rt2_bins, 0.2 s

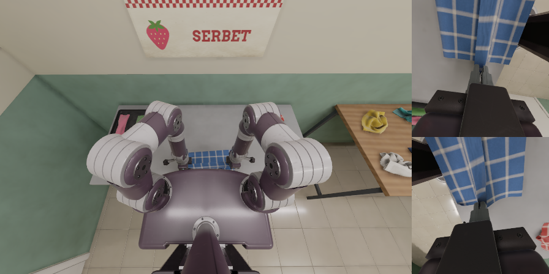R 253 -159 895, 1 0 -100, 100 3 1, 2. L 245 124 896, 1 0 -100, -100 -3 -1, 8. Base. Head 0 62. Camera 7 -1 1726, 47 0 -88, 0 -100 0

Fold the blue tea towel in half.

0 124 127 123 128 128 128 252 123 128 123 128 128 128 240 128 128 128 128 128
